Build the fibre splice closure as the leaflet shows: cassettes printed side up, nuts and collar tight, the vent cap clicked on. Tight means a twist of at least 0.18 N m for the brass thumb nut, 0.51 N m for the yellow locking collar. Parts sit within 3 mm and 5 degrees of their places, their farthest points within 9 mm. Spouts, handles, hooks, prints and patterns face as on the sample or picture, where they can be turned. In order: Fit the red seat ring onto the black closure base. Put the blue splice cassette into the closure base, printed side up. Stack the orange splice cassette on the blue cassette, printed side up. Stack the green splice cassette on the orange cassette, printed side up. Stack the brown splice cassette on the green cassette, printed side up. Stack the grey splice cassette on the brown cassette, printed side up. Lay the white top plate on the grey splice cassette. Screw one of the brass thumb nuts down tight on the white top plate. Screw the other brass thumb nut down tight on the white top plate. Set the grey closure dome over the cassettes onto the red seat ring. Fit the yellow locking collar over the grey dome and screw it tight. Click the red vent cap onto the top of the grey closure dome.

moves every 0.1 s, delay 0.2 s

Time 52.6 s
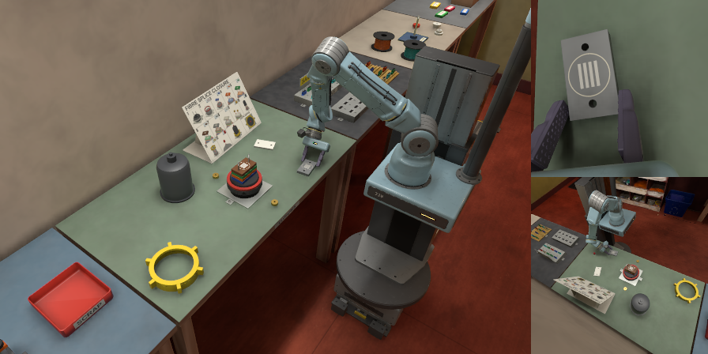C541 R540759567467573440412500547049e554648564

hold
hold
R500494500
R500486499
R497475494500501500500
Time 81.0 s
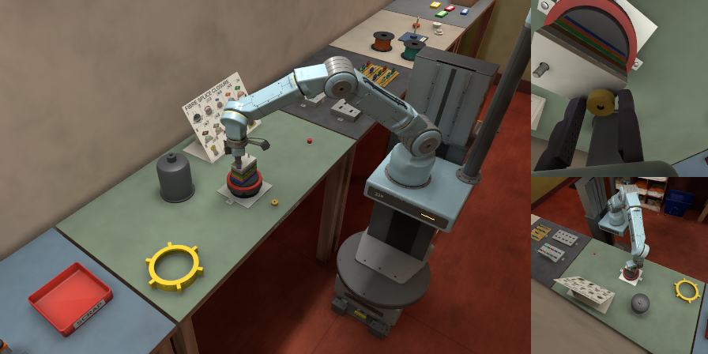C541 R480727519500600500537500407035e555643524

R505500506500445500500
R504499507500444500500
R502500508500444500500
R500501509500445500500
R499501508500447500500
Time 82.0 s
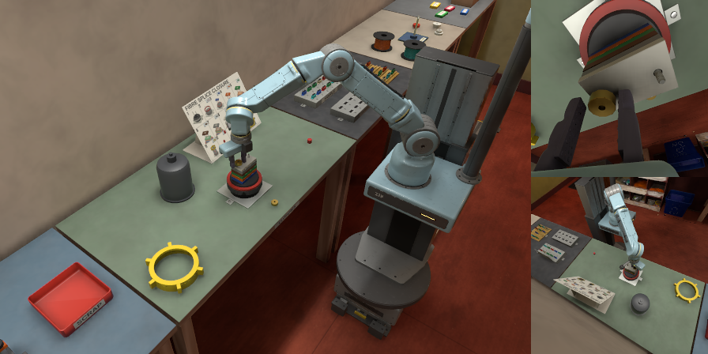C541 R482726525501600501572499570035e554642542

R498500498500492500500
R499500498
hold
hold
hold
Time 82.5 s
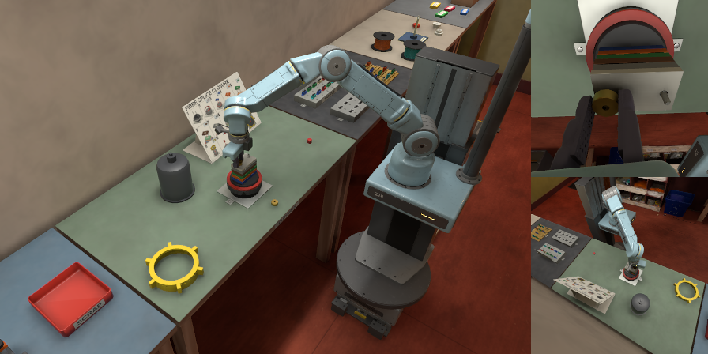C541 R480727525500600500544500590024e553644545

hold
R501500499500512500500
R502500498500525500500
R503500497500538500500
R503500496500548500500
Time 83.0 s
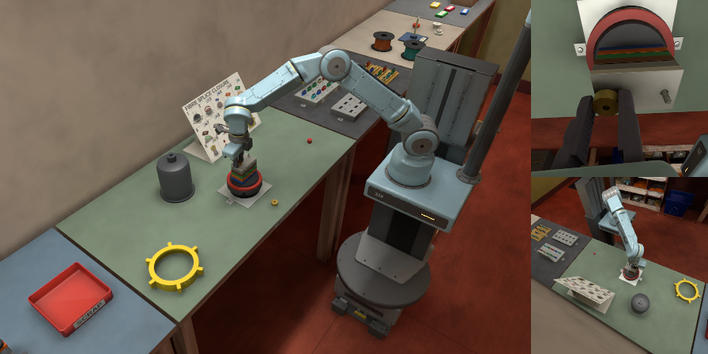C541 R480727525500600500550500587024e553644544

R502500494500553500500
R501500494501555500500
R500500493501556500500
R499500493501556500500
R497500494500556500500
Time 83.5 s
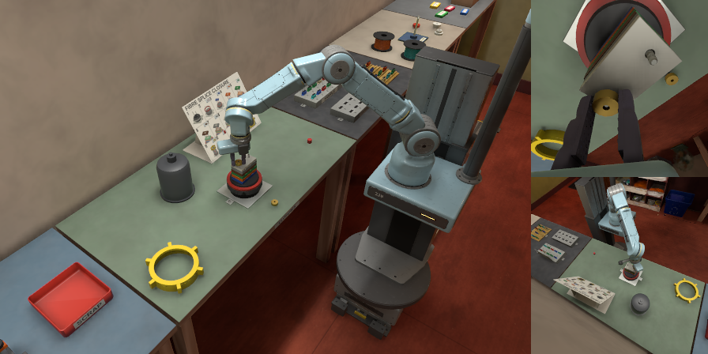C541 R482727523500600500600500507024e555642535

R496500494500556500500
R495500495501556500500
R494500496501556500500
R493500497500556500500
R493500499500556501500
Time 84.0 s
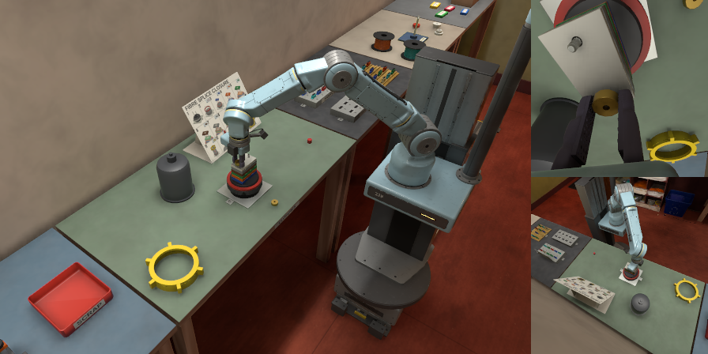C541 R481727520500600500564500423024e555642526

R493500500501556500500
R493500501501556500500
R494500503501555500500
R494500504501555501500
R495500505501556500500
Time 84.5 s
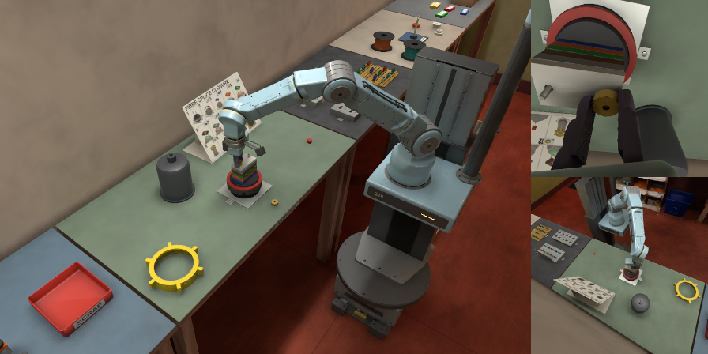C541 R477727520500600499455500411024e553647516

R496500505501556500500
R498500506501555500500
R499500506501556500500
R500500506501556500500
R502500506500556500500
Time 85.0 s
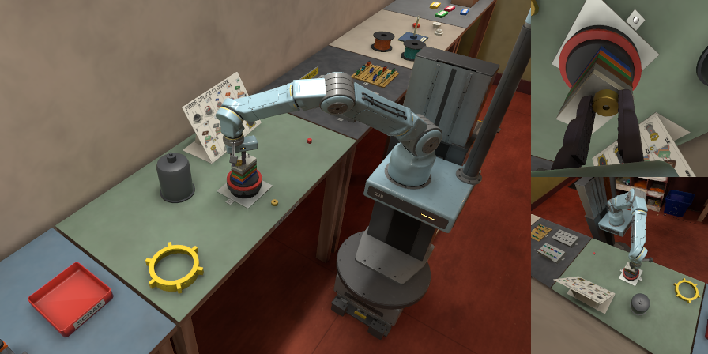C541 R476727522500600500402500483024e552651509

R503500505500556500500
R504500504500556500500
R505500503501556500500
R506500502501556500500
R506500501500556500500
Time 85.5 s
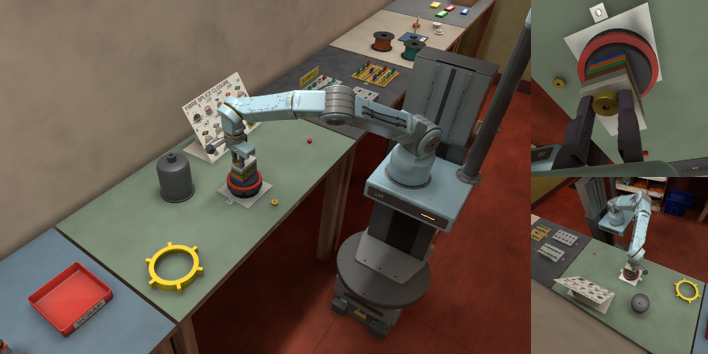C541 R477727525500600500436500577024e552656501

R506500500500554500500
R505500499501545500500
R504500498501533500500
R502500498501519500500
hold
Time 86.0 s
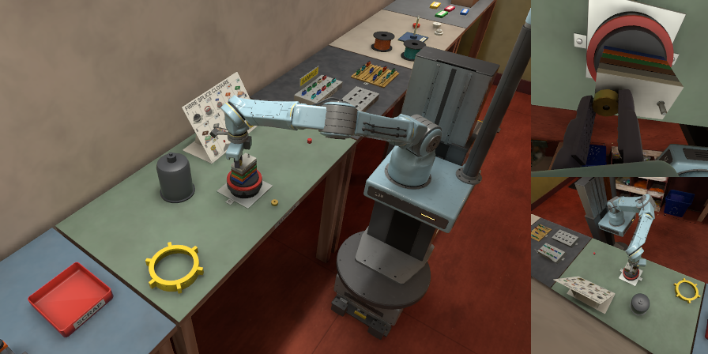C541 R480727525500600500534500594024e553664492

hold
R501500501500499500511
R501500502500497500500
R500500503501488500500
R498500504501476500500
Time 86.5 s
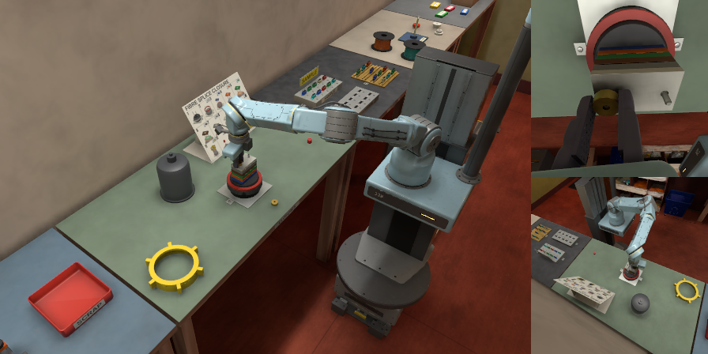C541 R480727525500600499545500589024e553665491

R495500503500461500500
R493500502499450500500
R492500500500445500500
R492500498500444500500
R493500495500444499500
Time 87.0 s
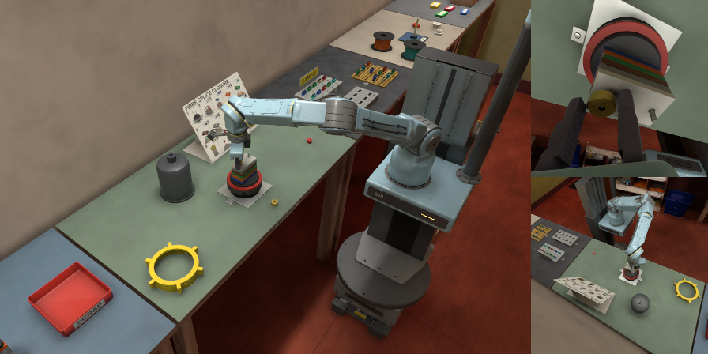C541 R478727527500600500492500600035e552660497

R494500495500444499500
R495499494500444500500
R496500493499445500500e499494511
R498500492499445500500e500494510
R500501492500444500500e501492512
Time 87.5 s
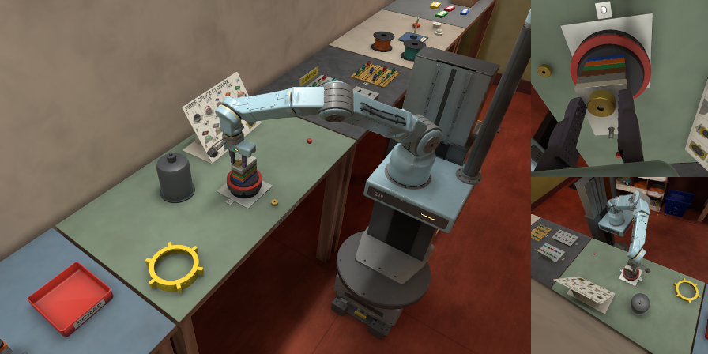C541 R475727524500600500405500532035e551654507

R502500492500444500500
R503499493500444500500
R505500494500444500500
R506500494500444500500
R507500496500444500500
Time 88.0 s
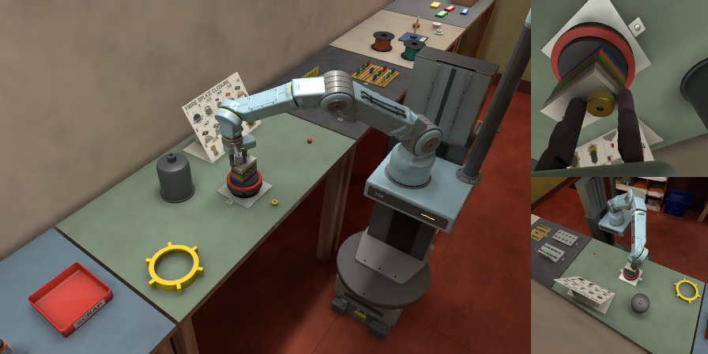C541 R475727520500600500425499434035e552649514

R508500497500445500500
R508500499500444500500
R508500501500444500500
R508500503500444500500
R507499504500444500500
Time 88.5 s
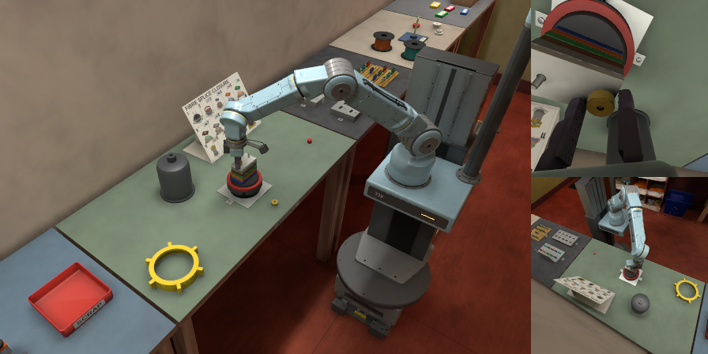C541 R479727518500600499509499400035e554644520

R506500505500444500500
R505501507500445500500
R503500508500444500500
R502499508500444500500
R500500508500446500500
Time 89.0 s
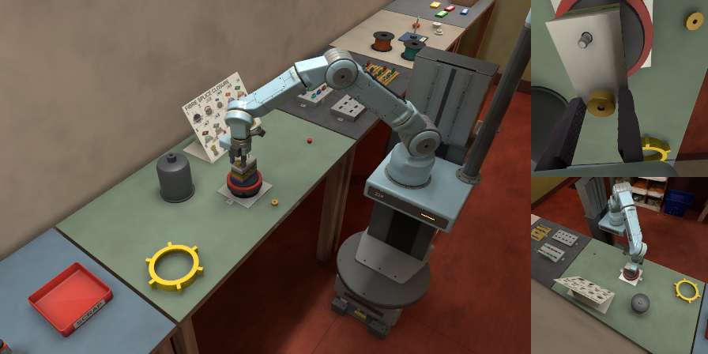C541 R483727521500600500595500468035e555641533

R499500508500447500500
R497500507500447500500
R496500506500448500500
R495500504500455500500
R495501502500466499465
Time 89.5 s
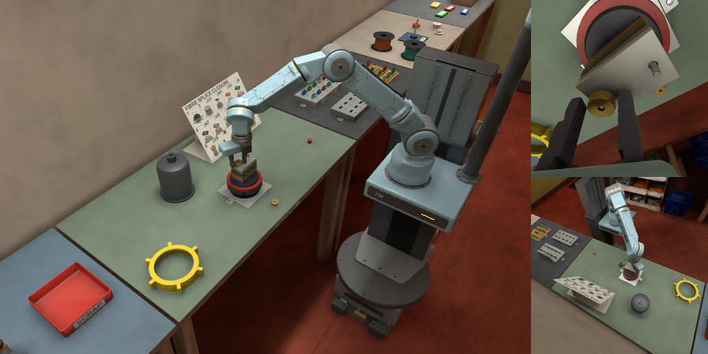C541 R482727525500600500578500563035e554642543

R496501499500481499500
R498500498499493500500
hold
R500500499500500500500
hold
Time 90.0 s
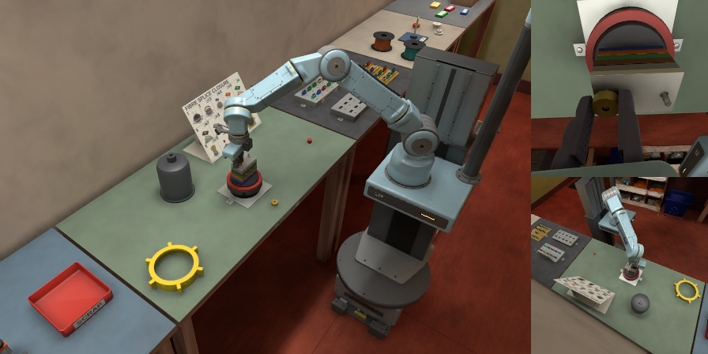C541 R480727525500600500544500590025e553644545

hold
R501500499500512500500
R502499498500525500500
R503499497500538500500
R503499495500548500500
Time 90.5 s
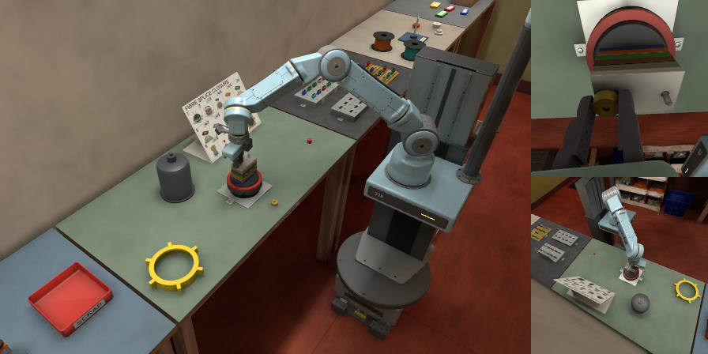C541 R480727525500600500555500584024e553644544

R503499494500554500500
R502499494501555500500
R500499493501556500500
R499499493500556500500
R497499493500556500500
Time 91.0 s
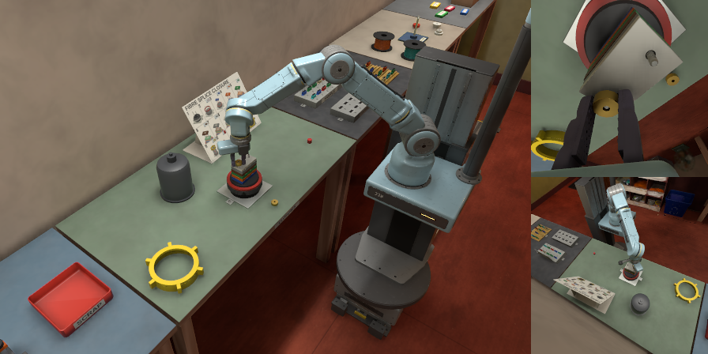C541 R482727523500600500599500517024e554642537

R496499494500556500500
R495500495501556500500
R494500496501556500500
R493499497500556501500
R494499498500555501500
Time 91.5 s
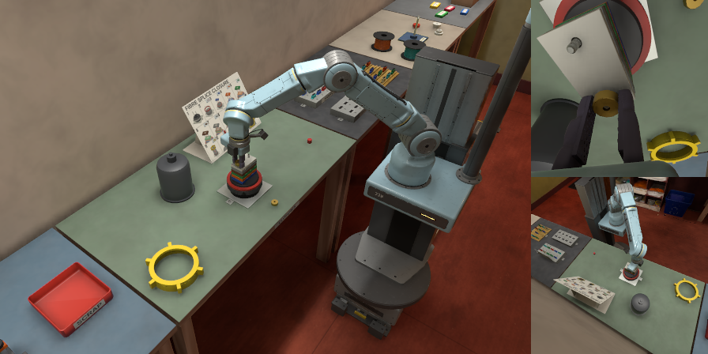C541 R481727520500600500564500423023e554643526

R494500500500555500500
R494499501500556500500
R494500502501556500500
R495500503501556500500
R495499504501556500500
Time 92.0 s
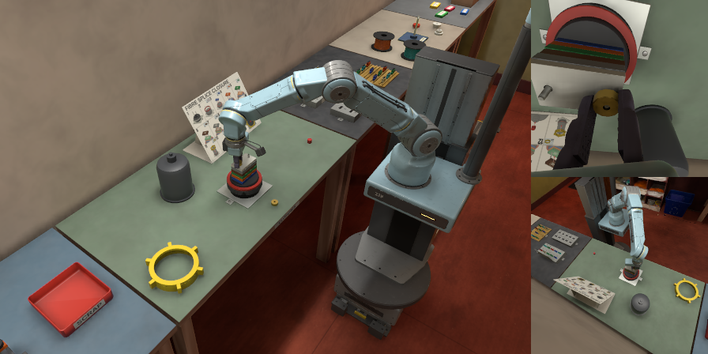C541 R477727520500600500456500410023e553647516

R496499504501555500500
R498499505501556500500
R499499505501556500500
R500499505501556500500
R501499505500555500500
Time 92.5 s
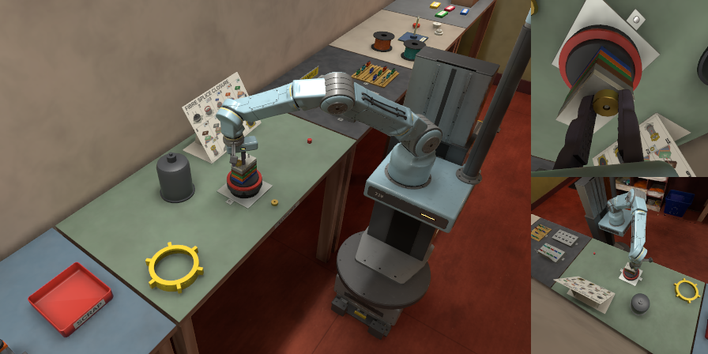C541 R476727522500600500401500483023e552651509

R502499505500556500500
R503499504500556500500
R504499503501556500500
R505499502501556500500
R505499501501556500500
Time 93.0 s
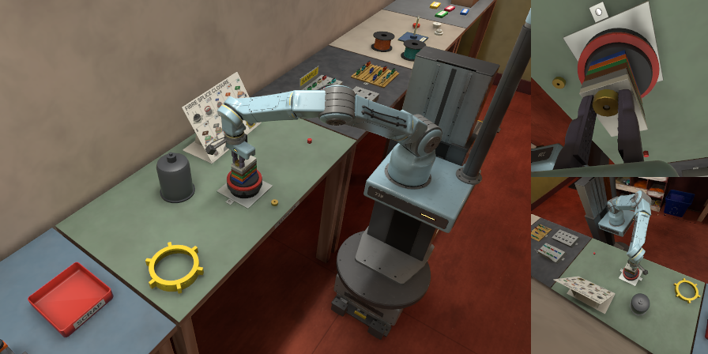C541 R477727525500600500444500583023e552658500

R505499500501555501500
R504499499501545501500
R503499499501534501500
R502499499500519500500
hold
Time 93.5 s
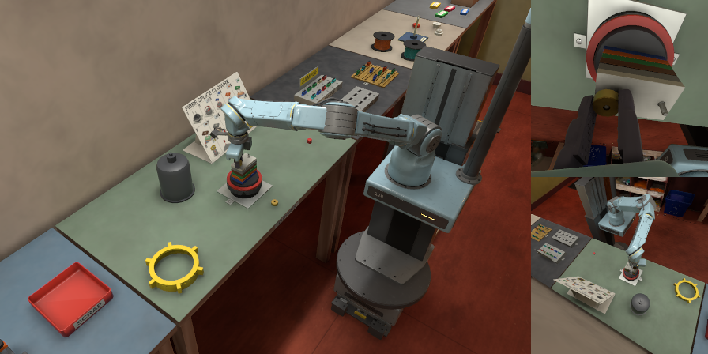C541 R480727525501600500529500596023e553663492

hold
R501499501500500500512
R501499502500498500500
R500499504500489500500
R498500504500477500500
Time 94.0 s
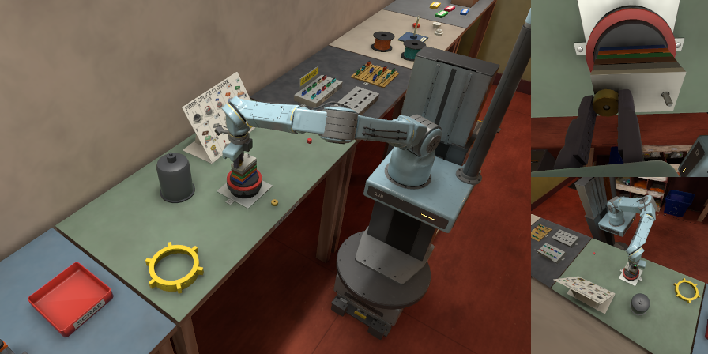C541 R480727525500600500544500590025e553664491

R495500503500463500500
R493500501500452500500
R492500500500447500500
R493500498500446500500
R493500496500446500500
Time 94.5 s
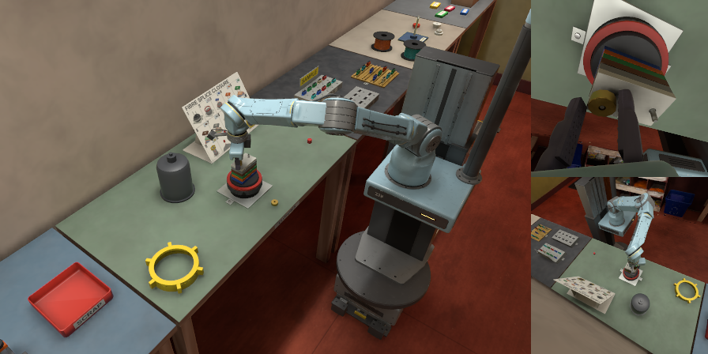C541 R479727527500600500493500600035e552660497

R493500496500446500500
R495500495500446499500
R496500493500446499500
R498500492499447500500
R499500493500447500500
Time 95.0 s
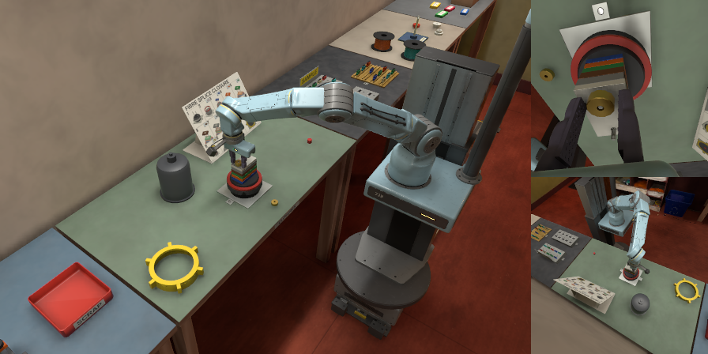C541 R475727525500600501412500547035e551655506

R501500493500446500500
R502500492500446500500
R504500493500447500500
R505500494500446499500
R507500495500446499500
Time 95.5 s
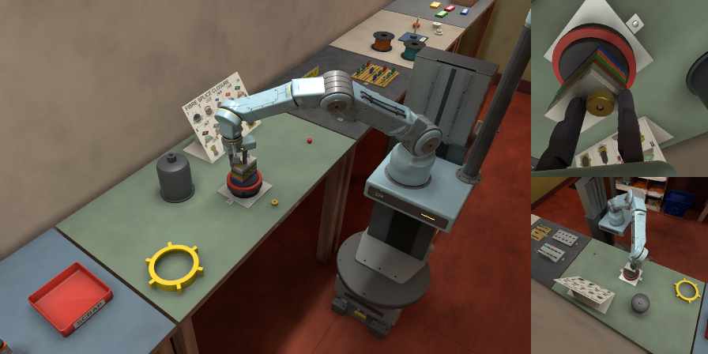C541 R475727521499600500413500451035e552650513

R507500497500447500500
R508500498500447500500
R507500499500447500500
R508500501500446500500
R508500503500446500500
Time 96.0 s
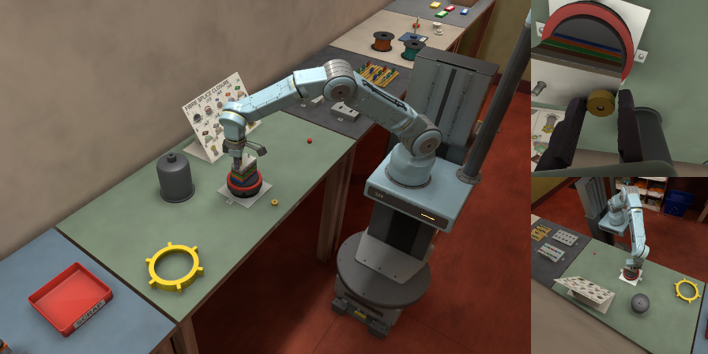C541 R478727518500600500495500400035e554645520

R507499505500447500500
R505500505500446500500
R504500506500446499500
R503500507500448499500
R501500506499458500500
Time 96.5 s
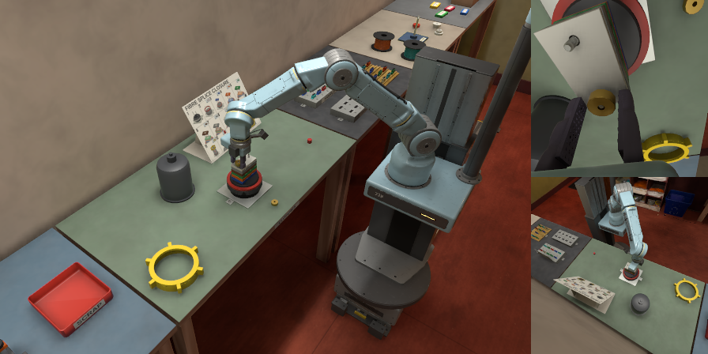C541 R482727520500600500582500442035e555641529

R499500504499469500465
R497500502500483500500
R497500501
hold
hold
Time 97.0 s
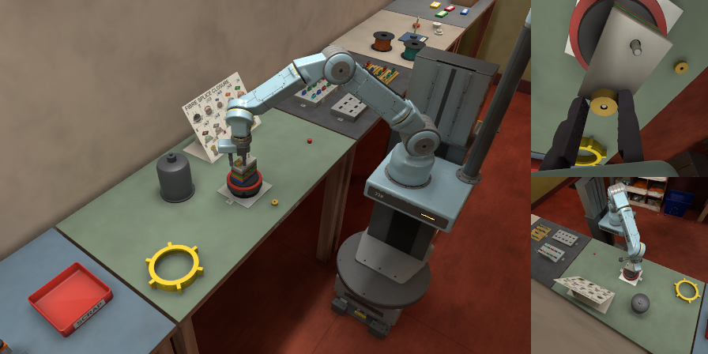C541 R482727522500600500600500507025e554642537

hold
hold
R499500499500508500500
R499500498500518500500
R498500497500528500500
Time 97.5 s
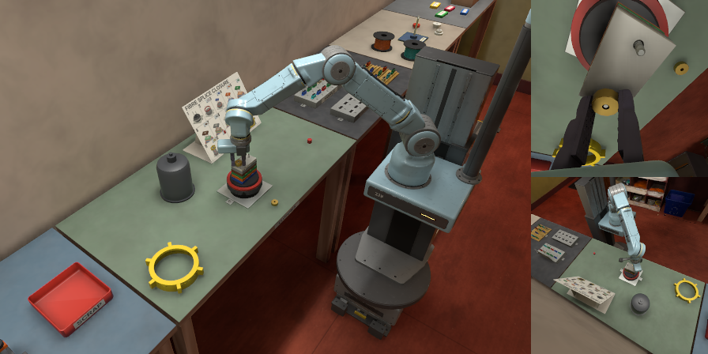C541 R482727522500600500600500507024e554642537

R498500497500535500500
R497500497500539500500
R497500497500540500500
R497500497500541500500
R496500497501539500500
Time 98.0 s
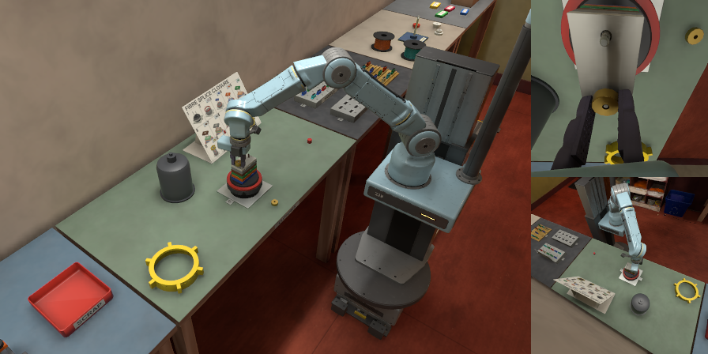C541 R481727521500600500590500457024e554642532

R500500500500500500500
hold
hold
hold
hold
